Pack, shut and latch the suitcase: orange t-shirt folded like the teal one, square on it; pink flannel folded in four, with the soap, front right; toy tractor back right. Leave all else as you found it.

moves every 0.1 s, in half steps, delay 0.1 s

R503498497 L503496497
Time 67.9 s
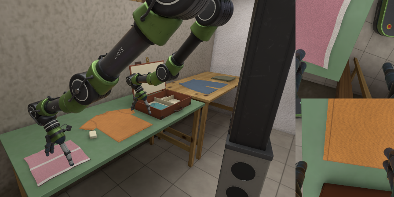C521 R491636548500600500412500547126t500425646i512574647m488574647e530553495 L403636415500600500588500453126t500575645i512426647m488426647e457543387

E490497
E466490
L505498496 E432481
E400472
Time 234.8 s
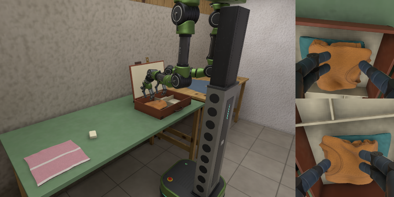C521 R531634642492599489573499432047t500467646i512531646m488531646e629571605 L504634613510599509427501568047t500532646i512469647m488468647e555571521

R477520502499498496500t500505499i500497500m500498500 L501520524t500499500i500501500m500501500
R477524502499498493500t500502500i500498501 L500524527493502498500
R477526502499498493500t500504499i500497500m500496499 L500528527493502498500t500496499i500503499m500503499
R480528499499500493500t500500501i500499500m500499500 L501528524493502498500t500498500i500502500m500502500
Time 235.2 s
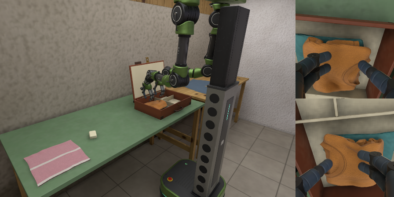C521 R527638642496599489574495432042t500471645i512529647m488529646e623571607 L504638618511599505427505568044t500531646i512470646m488470647e551571527

R483530499500500494500 L501530518493500498500t500495499i500503500m500503500
R487530498500500494500t500499500 L502530514t500500501i500499500m500499500
R490532498 L504532510496500498500t500501500i500500501m500501500
R493532498500498497500 L503532509i500499500
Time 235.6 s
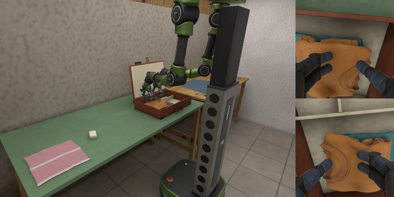C521 R524644642500599488573492433041t500471645i512529646m488529647e617570609 L504644621512599501427508568041t500529646i512471646m488471646e549570532

R494534497 L503534506i500501500
R496534498500500500500 L501536504i500501500
R499534499 L501534501
R499530499 L501530501
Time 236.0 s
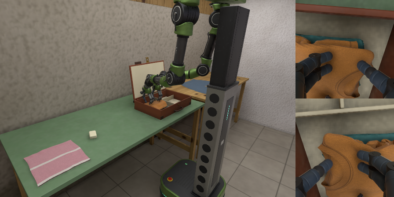C521 R523650642500599488574492433041t500471645i512529646m488529647e615570609 L504650622512599501428508568041t500530645i512471647m488472646e548570535

R501524499500500500500 L501522499m500499500
R501516499 L501514499
L501508499
hold
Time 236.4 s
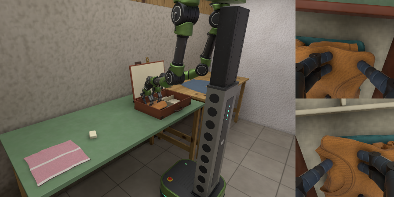C521 R523653642500599488574492433041t500471645i512529646m488529647e613570610 L504653622512599501428508568041t500530645i512472647m488471646e547570536

R501500499 L501500499
Rm500499500
Li500499500
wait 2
R501502499 L501502499
hold
R501504499 L501502499
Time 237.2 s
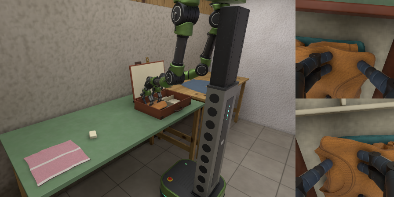C521 R523654642500599488574492433041t500471645i512529646m488528647e613570610 L504654622512599501428508568042t500530645i512471647m488471646e547570536

L501502499
hold
R501502499i500500501 L501504499
R501504499
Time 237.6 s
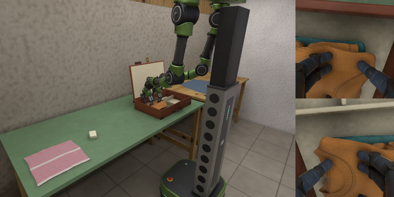C521 R523654642500599488574492433041t500471645i512529646m488528646e613570610 L504654622512599501428508568041t500530645i512472647m488471646e547570536

hold
L501502499i500499500m500500501
R501504499
Rm500501500 L501504499
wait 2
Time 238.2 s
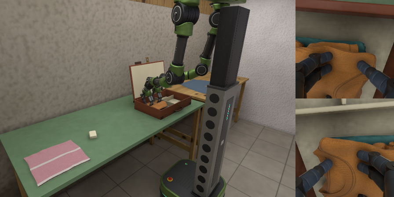C521 R523654642500599488574491433041t500471645i512528647m488529646e613569610 L504654622512599501428508568041t500529646i512472646m488471647e547570536

R501504499m500500501 Lt500500501
hold
Ri500501500
Lt500501500m500500499
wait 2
Rm500501500
R503504497
Rt500502500i500498500m500498500 Lt500499500i500501500m500502500
Rt500506499i500495499m500495499 L503504497t500494499i500504500m500503500
R504504496t500514496i500489497m500489497 L504504496t500486496i500510498m500509498
R506504495t500523492i500481495m500481495 L506504495t500476491i500518495m500517495
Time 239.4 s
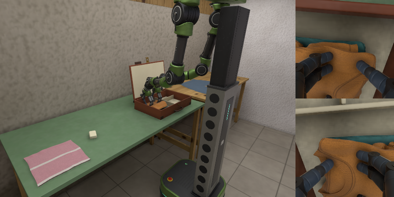C521 R523655642501599488574491433032t500476644i512525646m488525646e613569610 L504655622512599501428508568033t500525645i512474646m488475646e547570536

Rt500526489i500478493m500477493 L506502495t500472487i500523492m500522492
R504502496t500519492i500482495 L504502496t500480492i500518495m500517495
R504502496t500508498i500491498m500488497 L506502495t500492499i500510498m500509499
R506504495t500501502i500496500m500495500 L506502495t500498502i500506500m500504501
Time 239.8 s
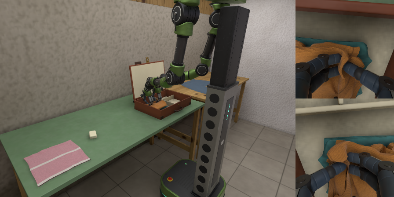C521 R524655641500599488574492433000t500493638i512511643m488511642e614570610 L505655621512599501428508568002t500506638i512487643m488488643e548570535

R506504495t500498503i500498501m500498501 L507504493t500500502i500504500m500503500
R507504493t500497503i500500501m500500501 Lt500501502i500503500m500502500
Ri500500501m500500501 L506504495i500502500
R507504493 L506504495t500500501
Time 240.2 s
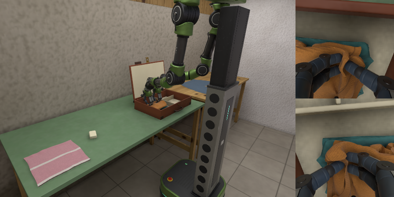C521 R524655640500599488574492433002t500490642i512510644m488510643e615570609 L506655621512599501428508568004t500509641i512488644m488488644e548570535

Rt500501501m500499501 L507504493t500498500i500503500m500503500
R507504493t500506498i500496499m500496499 L507504493t500492497i500508498m500507498
R507506493t500510496i500493498m500493498 L507504493t500488495i500511496m500510496
R507506493t500517491i500488495m500488495 L507504493t500481490i500516493m500516493
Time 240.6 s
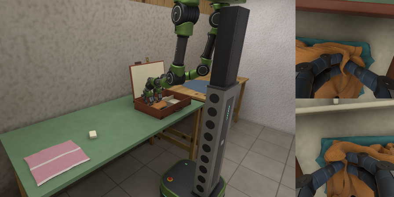C521 R525655640500599488574492433000t500491642i512508644m488508643e615570609 L506655620512599501428508568002t500508641i512490644m488490644e548570534

R507504493t500518490i500486494m500486494 L509504492t500480489i500517492m500517492
R510504493t500522487i500484492m500483492 Lt500479488i500519491m500518492
Ri500484492 L507502493t500479488
R507506493i500484492 L507504493
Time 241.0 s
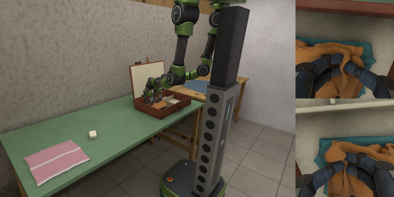C521 R525655639500599488574492433000t500492642i512507643m488507643e616570609 L507655620512599501427508568000t500507641i512490644m488491644e549570533

R507504493t500522487 L509504492m500518491
hold
R507506496
hold
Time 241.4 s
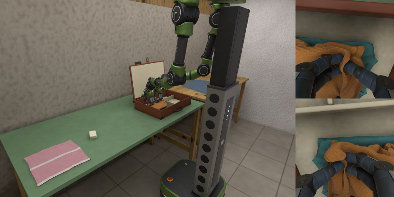C521 R526655639500599488574492433000t500492642i512507643m488506643e617570608 L507655619512599501427508568000t500507641i512490644m488491644e549570532

L504506496
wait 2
R504502496 L503502497
R504498496500500500500m500483492 L503498497
R504490496 L504490496500500500500
R504480496501500501500i500484492 L503482494501500501500i500519491
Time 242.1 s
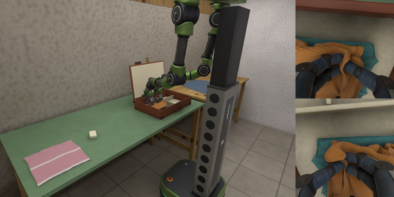C521 R526655639500599488574492433000t500492642i512507643m488506643e617570608 L508654619512599501427508568000t500507641i512490644m488491644e549571532

R506472495503500503500 L504474493501500504500
R506466495 L504466493t500479488
R507464493504500504500t500522487 L507464493504500504500
R509462492 L506464492504498504500
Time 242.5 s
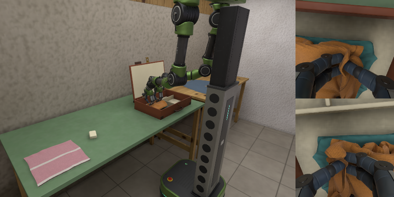C521 R527650638498599489574494433000t500492641i512507643m488506643e621571607 L508650618510599502427506568000t500506641i512490644m488491644e551571529

R507464490504502504500i500483492 L507466490504498504500
R509464489504502504500 L509466489504500504500
R510468488 L510468488
R510472488503500503500 L510470488503500503500
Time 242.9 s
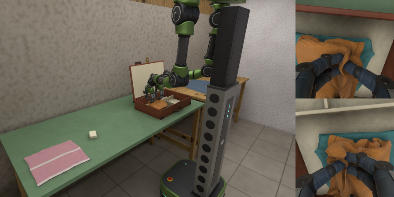C521 R528644637496600492573498432000t500493641i512507643m488506643e625571606 L509644617508600505427502568000t500506641i512490644m488491644e553571524

R510480490503500503500 L510478490503500503500
R507486493 L507486493
L504492496
hold
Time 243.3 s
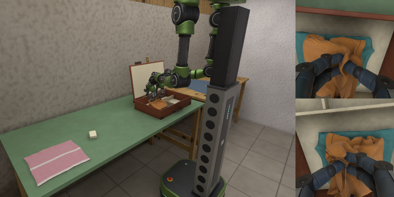C521 R529640635494600493573500432000t500493641i512507643m488506643e628571605 L511641615506600506427501568000t500506641i512490644m488491644e554571522

hold
hold
hold
R503496497 L503496497
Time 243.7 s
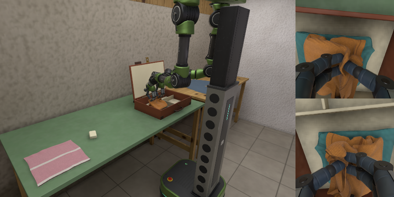C521 R529640635494600493573500432000t500493641i512507643m488506643e628571605 L511640615506600506427501568000t500506641i512490644m488491644e554571522

R506490495 L506492495
R510484490 L509484489
R513476485 L513478485
R516468482 L516470482
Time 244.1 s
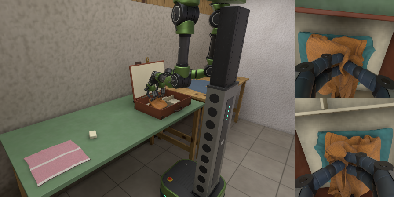C521 R530638634494600493573500432000t500493641i512507643m488506643e630571604 L512638614506600506427501568000t500506641i512490644m488491644e555571520

R518464478 L519464479
R521462478501500499500 L521462478
R519462479 L519460479
R519460479 L519462479
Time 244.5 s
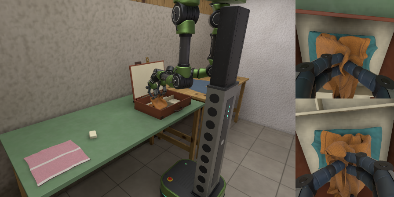C521 R533632630494600494573500432000t500493641i512507643m488506643e634571604 L515632610506600506427500568000t500506641i512490644m488491644e557570515

R519460479 L519460479500498500500
R519460479 L519460479
R519460479 L519460479
R519460479501500501500 L519460479501500501500
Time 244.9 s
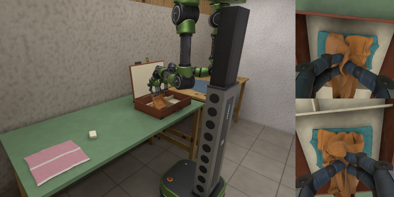C521 R536625627495600494573500432000t500493641i512507643m488506643e638570603 L518625607506600506426500568000t500506641i512490644m488491644e558570511

R519460479503500503500 L521460478503500503500
R518458478504500504500 L521460478504500504500
R519460477 L521458478504500504500
R521458478504502504500 L521458478504500504500
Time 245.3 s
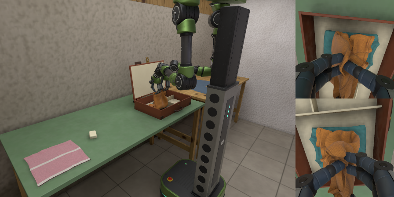C521 R539618623493600496573503432000t500493641i512507643m488506643e642570603 L521618604504600508426497568000t500506641i512490644m488491644e559569505

R521460478 L519458479504500504500
R519460479504502504500 L519460479504500504500
R518458481504500504500 L516458482504500504500
R515458484504500504500 L516458482
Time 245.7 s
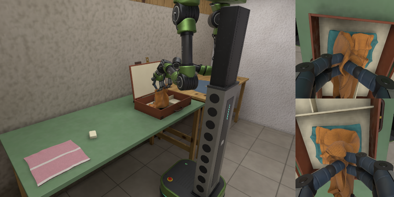C521 R542611620490599498573506432000t500493641i512507643m488506643e646569604 L524611600501599511426493567000t500506641i512490644m488491644e560568500

R513456485504500504500 L513456485503498503500t500479488
R510456488 L510458488504500504500
R509456489503500503500 L509456489
R507456490503500503500 L507454490503500503500i500520491
